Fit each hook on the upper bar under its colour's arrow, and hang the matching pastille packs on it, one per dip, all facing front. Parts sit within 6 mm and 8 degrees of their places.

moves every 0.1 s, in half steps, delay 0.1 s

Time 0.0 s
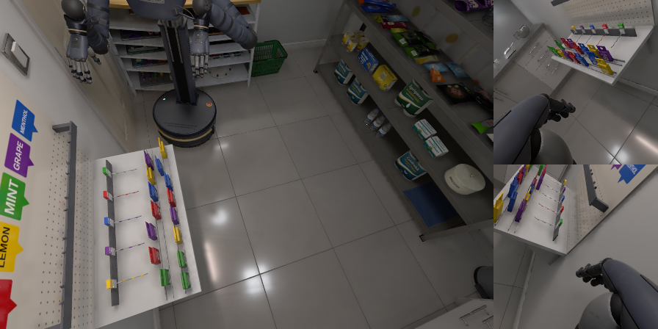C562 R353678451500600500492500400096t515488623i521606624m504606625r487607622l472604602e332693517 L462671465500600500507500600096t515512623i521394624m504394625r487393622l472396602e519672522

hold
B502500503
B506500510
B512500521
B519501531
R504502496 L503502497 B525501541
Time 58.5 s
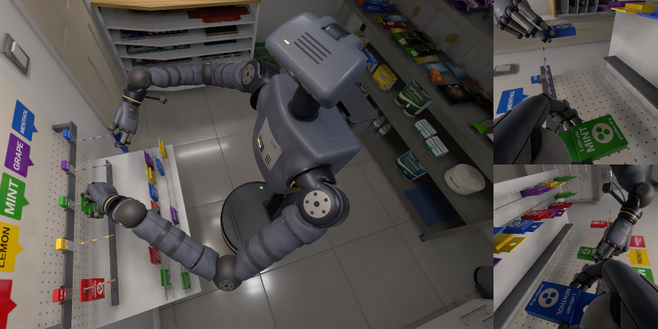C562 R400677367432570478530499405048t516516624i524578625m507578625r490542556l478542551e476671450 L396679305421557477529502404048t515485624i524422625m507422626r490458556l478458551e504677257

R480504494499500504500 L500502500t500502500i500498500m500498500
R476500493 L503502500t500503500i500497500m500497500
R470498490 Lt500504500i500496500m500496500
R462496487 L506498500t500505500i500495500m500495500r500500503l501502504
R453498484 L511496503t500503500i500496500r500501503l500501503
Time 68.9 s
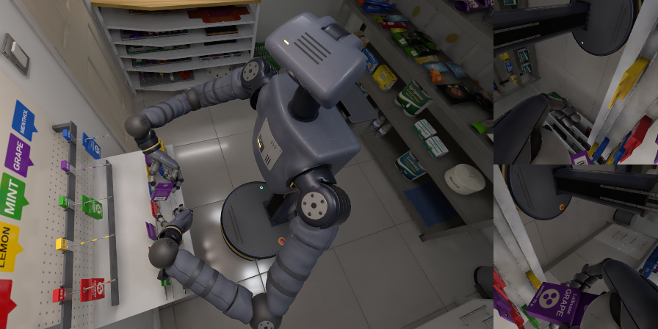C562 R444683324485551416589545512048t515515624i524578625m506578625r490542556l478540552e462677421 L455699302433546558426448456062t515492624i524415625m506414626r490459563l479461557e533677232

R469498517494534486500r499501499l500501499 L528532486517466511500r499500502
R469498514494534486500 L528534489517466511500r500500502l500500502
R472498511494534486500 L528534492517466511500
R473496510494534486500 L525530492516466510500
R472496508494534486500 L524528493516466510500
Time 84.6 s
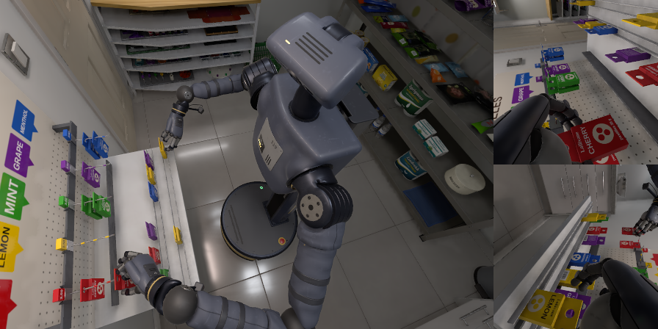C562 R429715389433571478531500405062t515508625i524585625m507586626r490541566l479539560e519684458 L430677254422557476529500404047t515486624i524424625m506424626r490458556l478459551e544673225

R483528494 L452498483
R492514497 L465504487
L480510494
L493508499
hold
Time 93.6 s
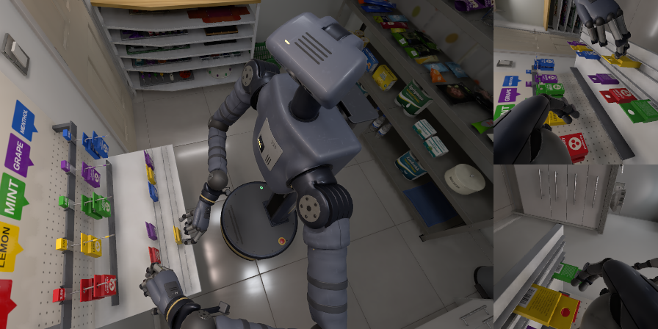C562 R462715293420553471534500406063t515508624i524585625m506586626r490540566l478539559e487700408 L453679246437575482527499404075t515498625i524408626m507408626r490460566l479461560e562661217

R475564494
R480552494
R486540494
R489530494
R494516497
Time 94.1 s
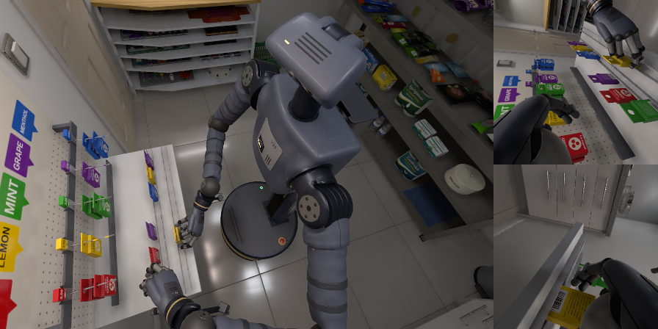C562 R456729292421553470535500406063t515508624i524585625m506586626r490540566l478539559e488701408 L453679246437575482527499404075t515498625i524408626m507408626r490460566l479461560e562661217

hold
R500500500
hold
Rt500504500i500496500m500496500 L501500501500502500500
Rt500505500i500495500m500495500 L503498503499510501500
R497500500m500495500 L506498506496518504500
Rt500504500i500495500m500494500 L510496510493524507500
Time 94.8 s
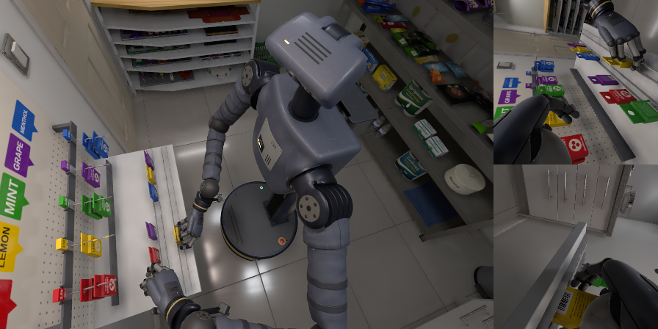C562 R456729292421553470535500407055t515512624i524581625m506582626r490540566l478539559e488701408 L454679246435574484522499403075t515498625i524408626m507408626r490460566l479461560e562661217

R497502500t500504500i500495500m500494500 L513498513490528507500
Rt500504500i500495500m500494500 L511496514490532507500
Rt500501500i500499500m500499500 L511496517491534508500
Rt501506500i500498500m500498499r500500499 L510498518491536508500
Rt501511499i500496499m500496498r500500497l500500497 L510500521489536508500
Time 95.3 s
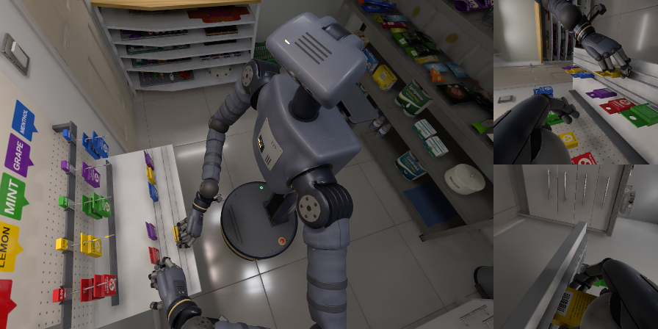C562 R456729291421553470536500407050t515513625i524578626m506577626r490540566l478539559e488701407 L457678251427568500491490401075t515498625i524408626m507408626r490460566l479461560e561662217

Rt501512498i500495499m500495498l501500497 L508500523490534510500
R501496501t501513498i499494499m500493498r500500497 L508500523491534508500
R503476503r500500497l501501498 L506502525491534508500
R504452504504498501500l500500498 L503502528491536508500
R513428516514496500500r500500497l500500498 L503504534491536508500
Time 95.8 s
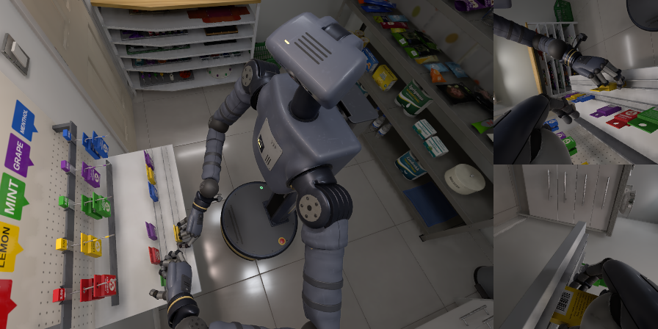C562 R456724292421553470536501407048t515515624i523578625m507577625r490540561l479540555e486700408 L458678258424562519462480410075t515498625i524408626m507408626r490460566l479461560e556665219

R523410528524494501500l500500498 L500506537490534510500
R532404535531490503500r500501497l500501498 L499508541491534511500
R535406541534488503500 L497508545493534510500
R537408545535486501500 L497508551491534508500
R531410548535484501500i500493499r499501498l500501498 L497508557490534510500
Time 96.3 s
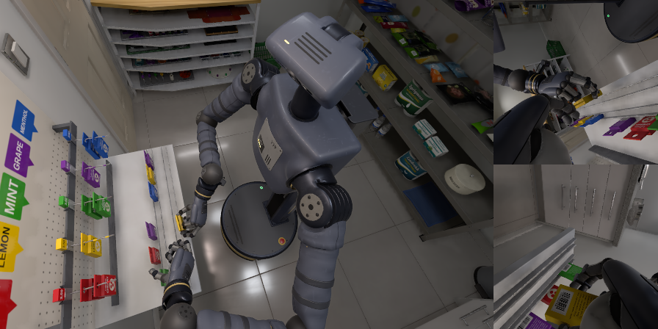C562 R463703301422558477543523413048t515515624i523578625m507577625r491541558l479541553e471690404 L458680269427558536440470426075t515498625i524408626m507408626r490460566l479461560e547669222

R521410552533480501500 L498506566491534511500
R508412557528474500500 L498504572493534510500
R494422559520470497500 L498504578491536508500
R481432558513466496500 L497502582490534510500
R470444555506464494500 L498500586490534510500
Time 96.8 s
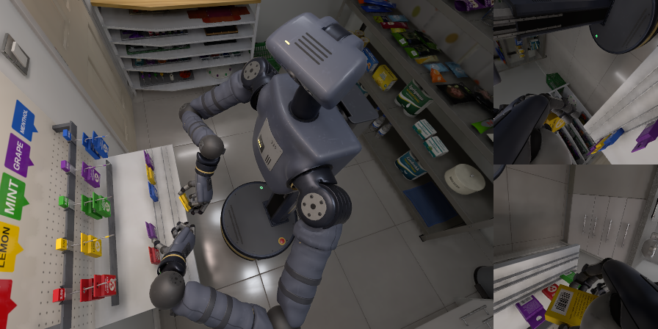C562 R466680316428563472563543435048t515515624i524577625m507577625r490542556l478542551e457676406 L458681291437555555422457454075t515498625i524408625m507408626r490460566l479461560e534673228

R463452551501464493500 L500500585490532510500
R460462545497464492500 L500500571493524507500
R460472540496464493500 L501500552496516504500
R462484530496464496500 L501500527497510503500
R466494520494464497500
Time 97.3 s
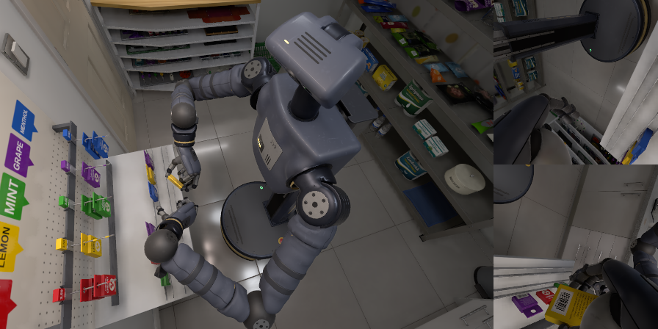C562 R457671326443566451582538457048t515515624i524577625m507577625r490542556l478542551e456666426 L458681307446555564418450473075t515498625i524408626m507408626r490460566l479461560e522674235

R470506510494462500500
R473516504494462503500
R479524499496464504500
R480528494494464506500
R484536487494464506500
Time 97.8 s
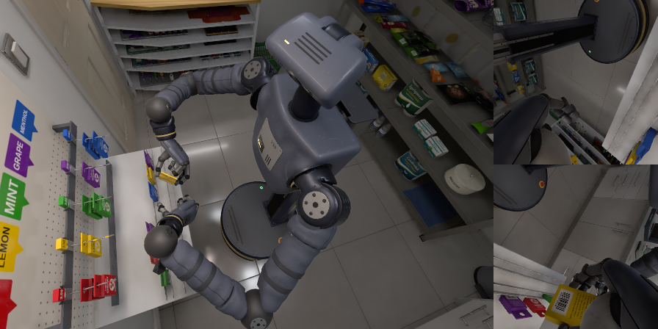C562 R451674327463563432591538485048t515515624i524577625m507577625r490542556l478542551e459667430 L458681307446555564418450473075t515498625i524408625m507408626r490460566l479461560e522674235

R486542483496464507500
R487546479496464510500
R487548476496464510500
R492550475496466510500
R493546473496470510500
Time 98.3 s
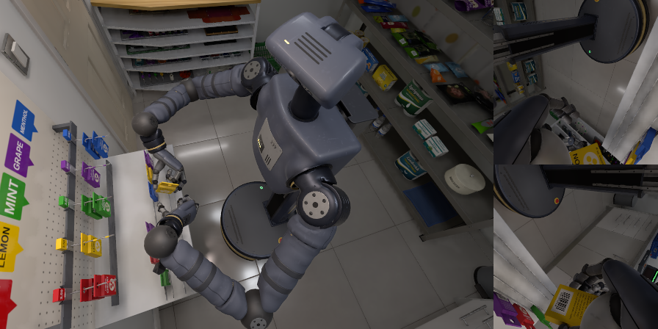C562 R448687321485557419588545516048t515515624i524577625m507577625r490542556l478542551e458671423 L458681307446555564418450473075t515498625i524408625m507408626r490460566l479461560e522674235

R494540477497476508500
R496532482499480507500
R499520490499488504500
R499506496
R500500500
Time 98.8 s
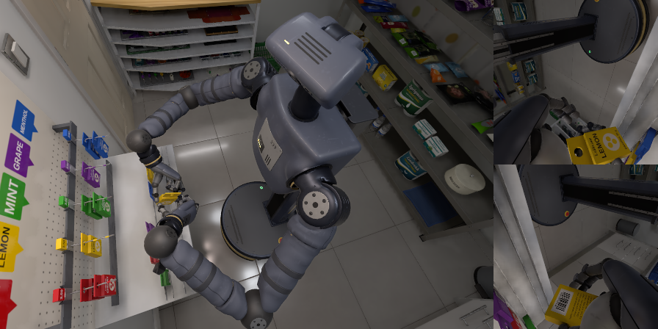C562 R447694317495555417582550528048t515515624i524577625m507577625r490542556l478542551e458673418 L458681307446555564418450473075t515498625i524408625m507408626r490460566l479461560e522674235

hold
L499500501t500497500i500504500m500504500
L493506510500502500500t500496500m500505500
L484512518499504499500t500496500i500505500
L477518525496504499500t500496500i500505500m500505500
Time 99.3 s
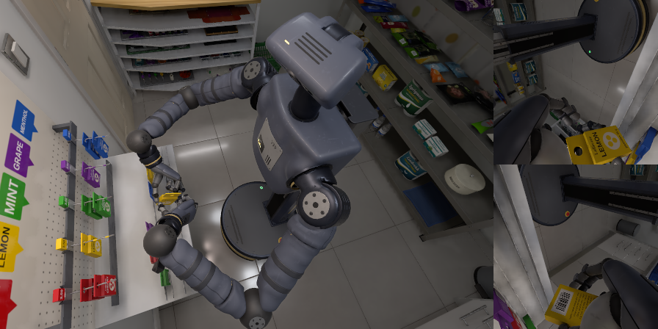C562 R447694317495555417582550528048t515515624i524577625m507577625r490542556l478542551e458673418 L456683310448555565417450475066t515495625i524413625m507413626r490460566l479461560e520675237

L477522528496504499500t500496500i500505500m500505500
L480520525t500496500i500505500m500505500
L484514518t500496500i500505500m500506500
L493508510t500496500i500505500m500506500
L499504504t500496500i500505500m500506500
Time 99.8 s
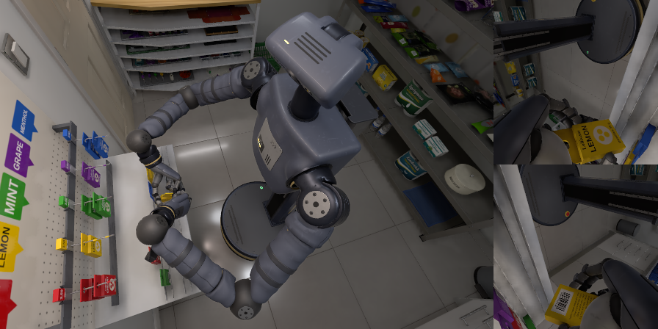C562 R447694317495555417582550528048t516514624i524577625m507576625r490542556l478542551e458673418 L452687315449557564416450477052t515489625i524421626m507422626r490460566l479461560e515676242

Rm499494500r500501500 Lt500496500i500505500m500500499
Lt500496500i500502500
Lt500498500m500503499
Lt500494499i499504499m500506499r500500499l500500499
Rt500509499i499496500m500496499 Lt501490499i499507499m500508499r500500497l501500497
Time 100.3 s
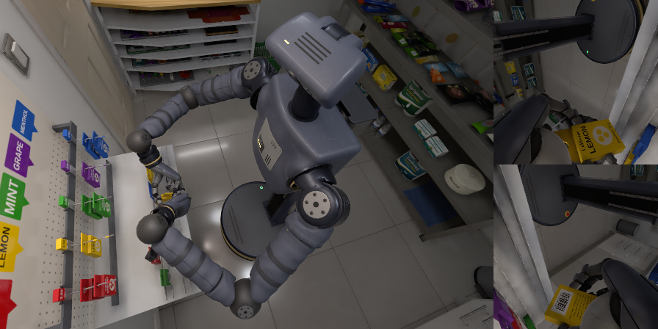C562 R447694317495555417582550528047t516514624i524577625m506576626r490543556l478542551e458673418 L452687315449557564416450477049t515487625i524423625m507423625r490460566l479461559e515676242

Rt500503500i500499500m500499500 Lt501489499
R501498499t500499500i500501500m500501500 L500498500t501488499i499507499r500500497l501500497
R500496500t500498500i500502500m500502500 L500496500r500500497
R500496500t500497500i500503500m500504500 L500496500l500500498
Rt500496500i500504500m500505500 L500496500r499500497l500500498
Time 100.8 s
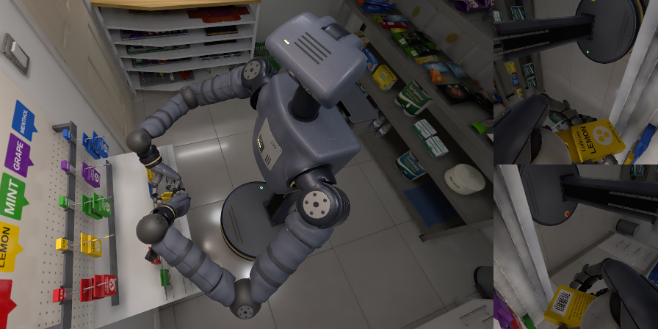C562 R447694317495555417582550528053t516511624i524579625m506579626r490543556l478542551e458673418 L452687315449557564416450477047t515486624i524424625m507424625r491460561l479460555e515676242

R500500506t500495500i500506500m500507500r500499502l500499504 L500496497
R494500520t499498500r500498506l500499503 L503490486500498500500r500499497l500499498
R487502535499504499500r500498506l501498505 L503486472501494499500
R484506541499512496500r500500502l500500503 L494484463506486497500
R486512537499522493500r500500502l500500503 L487486462508476494500t500488499r500499498l500499498
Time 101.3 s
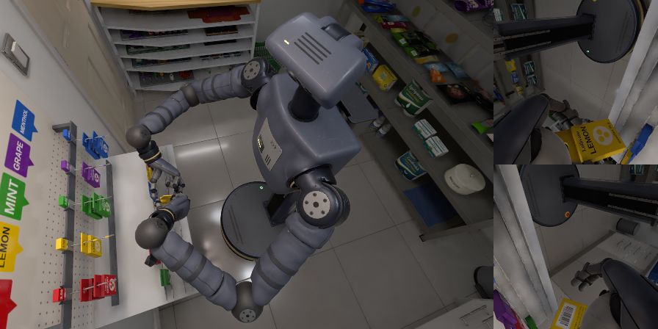C562 R445694323492555417584549524062t515508624i524585625m506585626r490541562l478540556e460673424 L452684309446556563417452472047t515486625i524424625m507424625r490459558l479459553e517675239

R486516528496530490500r500500502l500500502 L480486463510468493500
R484518524496534487500 L477488466510466493500
R487518521496534487500r500500502l501500501 L477490469510466493500m499506499r499499499
R489518517497534489500r500500502l501500501 L476492470509464492500
R490516516497536489500r500500502 L477492474510464493500
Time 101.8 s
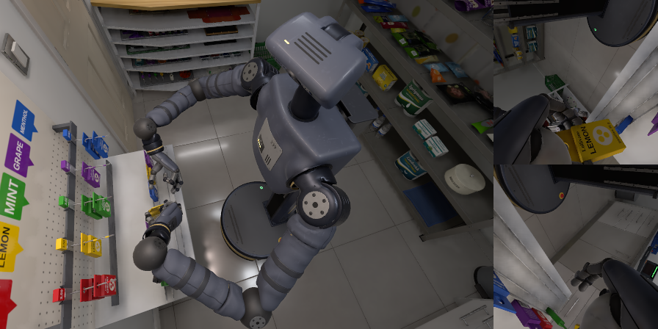C562 R440699329473554420592540496062t515508624i524585625m506585626r490540565l479540558e467676434 L445681300433556549427461444047t515486625i524424625m506424625r490458556l478459551e522675236

R491514514496536487500l500499501 L479492479510466493500
R491512511494534489500 L482492482510466493500
R493510510496534490500 L482494482510464493500
R496510507497534489500 L484494484510464493500
R499508504496536487500 L486496489510466493500
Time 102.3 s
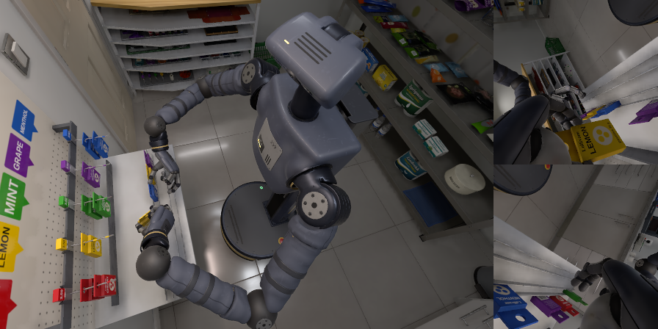C562 R437702332455555430589529465062t515508624i524585625m506585626r490540566l478539559e474678440 L440680294424557530447472420047t515486625i524424625m506424625r490458556l478459551e526676235

R500506503496536487500 L487496493510466493500
R500504503496534487500 L489496494510466493500
R499502501496534487500 L489496494510466493500
R499504501496534487500 L487498493510466493500
R499504501496536490500 L487496493510466493500
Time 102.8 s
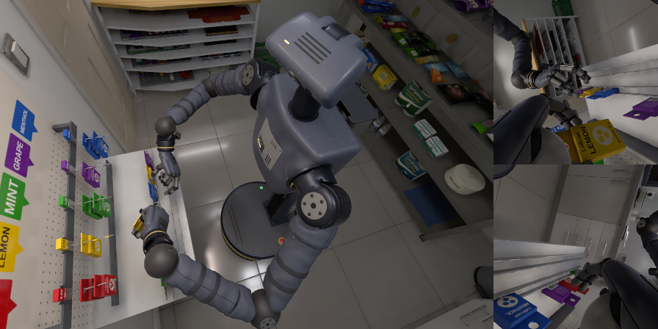C562 R436704334441559445576517437062t515508624i524585625m506585626r490540566l478539559e479680443 L436679291421561511474483405047t515486625i524424625m506424625r490458556l478459551e528678235

R499506501497536489500 L486496491510464493500
R497506503496534487500 L484496490510464493500t499488498i500506499r500499500
R494506503496534487500 L483496489510466493500
R493506504496536487500 L483494486510466493500
R493508504496536487500 L483496486510466493500
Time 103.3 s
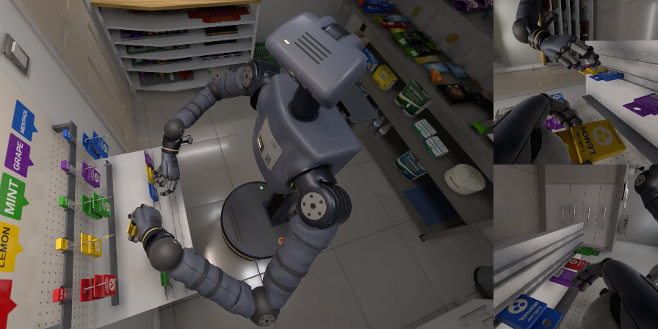C562 R434706335433565465550506414062t515508624i524585625m506585626r490540566l478539559e485686442 L431678287426566490508493401047t514487624i524424625m506424625r490457556l478459551e528680237

R493508504497534489500 L483496486509468492500
R494506506497530489500 L483496486509470492500
R494506506497524492500 L486496489508474494500
R496504504499518493500 L490496493506480497500
R497502500499512496500 L496498496501490499500
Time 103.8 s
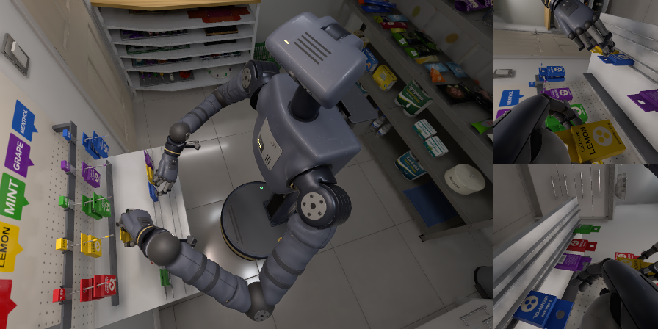C562 R433708337432570479531501405062t515508624i524585625m506585626r490540566l478539559e490692438 L428677284433571479529499404047t514487624i524424625m506424625r490457556l478459551e525681240

R500500500
L500500500
hold
R499504499
R489518497500498500500 L494502500501500504500t501488499i499505500m500507498
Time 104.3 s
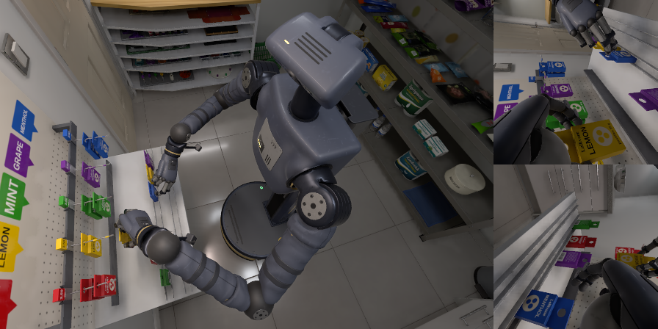C562 R433708337432571480529500404062t515508624i524585625m506585626r490540566l478539559e491692437 L428677284434571478530499405047t514487624i524424625m506424625r490457556l478459551e525681240

R479534493499496501500 L486502497501502507500
R472544491 L476502493
R470546490501498501500 L467500490
R475538491 L459500487
R480530494 L455498486
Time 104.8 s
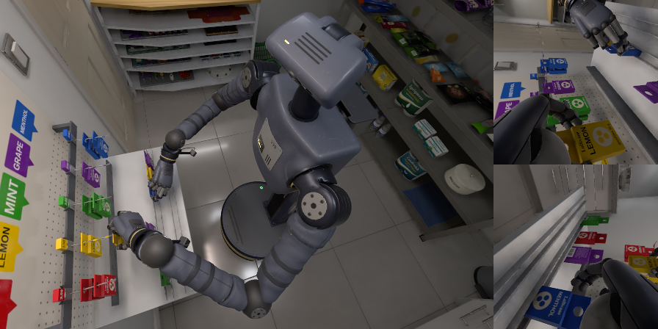C562 R426719335432570479531501405062t515508624i524585625m506585626r490540566l478539559e489693435 L419678281431570479530500405047t514487624i524424626m506424625r490457556l478459551e522680241

R490516499 L455496486
L456498487
L470504490
L483510494
L494508497
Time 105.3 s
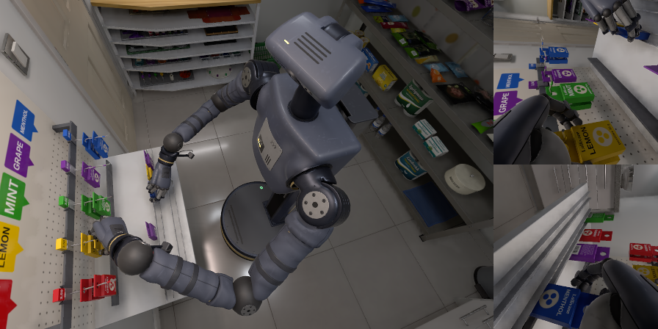C562 R425720335432570479531501405062t515508624i524585625m506585626r490540566l478539559e489693434 L411679279431570479530500404047t514487624i524424626m506424625r490457556l478459551e516678243

hold
R500500500
hold
Rt500504500i500496500m500495499 Lt501491499i500504499m500505498
Rt500505500i500495500 Lt500497500i500501500m500502500
R499500499t500505500i500495500m500495500 L500502500t500501500i500499500m500499500
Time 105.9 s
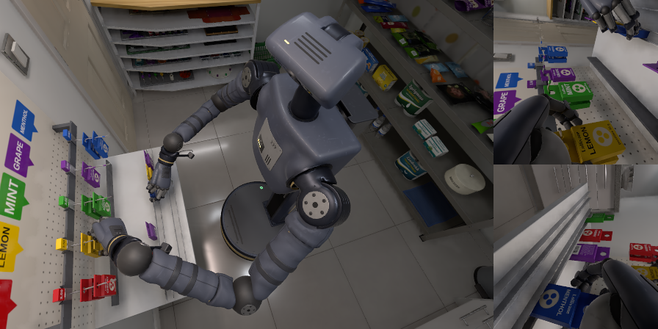C562 R425720335432570479531501405055t515512624i524581625m506581625r490540566l478539559e489693434 L411679279431570479530500405049t514488624i524424626m506424625r490457556l478459551e516678243

R499502499t500504500i500495500m500495500 Lt500502500i500498500m500498500
R499502499t500504500i500495500m500495500 L501502501t500503500i500497500m500497500
Rt500499500i500495500m500495500 Lt500504500i500496500m500496500
R499498501t500503500i500499500m500499500 L501500501t500504500i500492500m500493500r500502504l500500503
R500478503t501508499i500499499m500498499r500500498l501500499 L504500501t500502500i500494500m500494500r500501503l500501503
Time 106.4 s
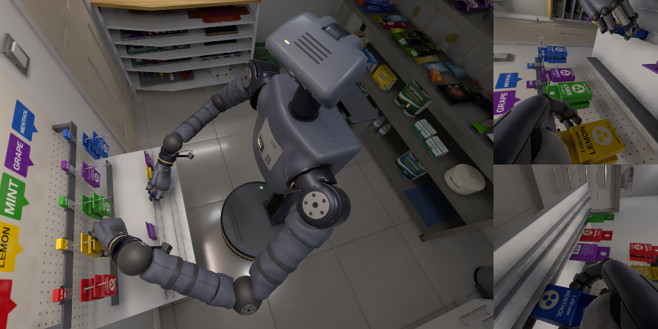C562 R425721334432570479531501405050t515512624i524577625m506577625r490540566l478539559e488693434 L411679279431569479530500405059t514492624i524418626m506419625r490458557l478459551e516678243

R504452504t501514499i500497500m500497499r500500497l501500497 L511498503t501500500r500502506l501502506
R516422513i499495500m500496499e493488513 L527492507r500500504l500501504
R525406526t500512499i499493500m500493499r500500497l501500497 L544488513r500500504
R521400538501502499500i499492499r500500497 L566490516r500500502l500500502
R504402550l501501498 L582498517r500500502e554522486
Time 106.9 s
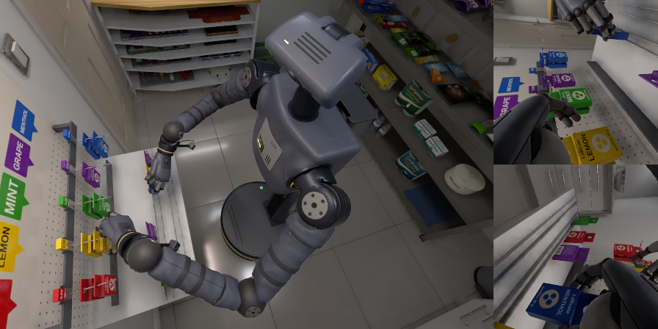C562 R428698341432571479530501405048t515515625i523577626m506577625r490540561l479539555e486688439 L423677282431569479530500405062t515492624i524415626m506415625r490459564l478460558e522680241

R477412559r500500497l500500498 L581520507500498500500
R455426565 L572544496r500500501l501500501
R435440568499502499500i500494499r500501497l500500498e479452538 L561570487501498499500r500501501
R423452568e483458528 L552586482500498497500
R418464565e484464521 L545594480500496497500r500501501
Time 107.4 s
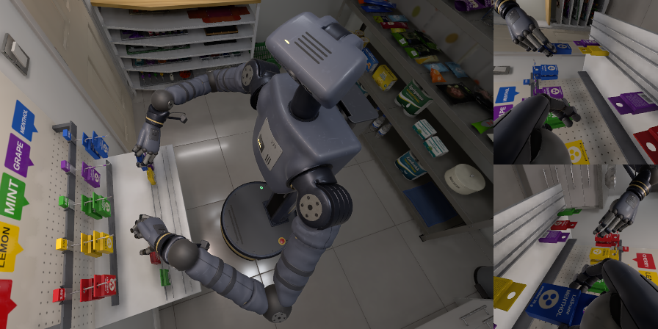C562 R414681358433571479529500404047t515515625i524577625m506577625r490541558l479539552e480675449 L440693279432570478532500405062t515492624i524415626m506415625r490460565l479460559e543687238

R418474562r499501499l500501499e484470513 L540590480
R433484549 L531572483499498499500
R452488534500500503500 L520550489499498499500l500501501
R475496517r500501499l500501499 L510526493
R492498506 L503510497
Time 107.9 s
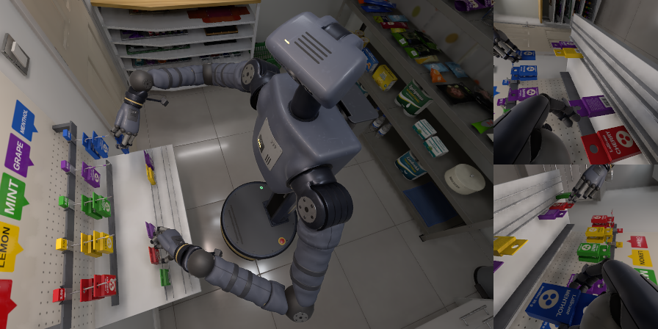C562 R401678368432570479530500405047t515515625i524577625m506577625r490542557l478541551e476670451 L446708276433571476533500406062t515492624i524415626m506415625r490460566l479461560e556689238

R500500500500500500500 L500500500
hold
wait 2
R487498499500498500500 L489516497500498500500
R475498494500496503500 L479536493
R462500490 L472546489
